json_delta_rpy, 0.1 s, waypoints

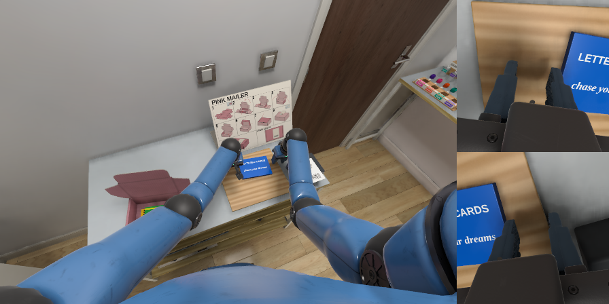R 588 -322 47, 17 7 -98, 4 -100 -7, 35. L 578 -96 47, 18 -6 -98, 4 -100 7, 35. Base. Head -8 56. Camera 101 -10 887, 56 -8 -83, -14 -99 0

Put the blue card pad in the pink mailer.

{"right": {"position": {"x": -1.4, "y": 4.2, "z": -18.0}, "rotation": {"roll": -0.2, "pitch": 0.2, "yaw": 0.0}}, "left": {"position": {"x": -0.3, "y": -2.0, "z": -18.0}}, "base": {"forward": -0.3, "left": 0.5, "turn_left": 0.0}, "head": {"pan": 0.5, "tilt": 0.0}}
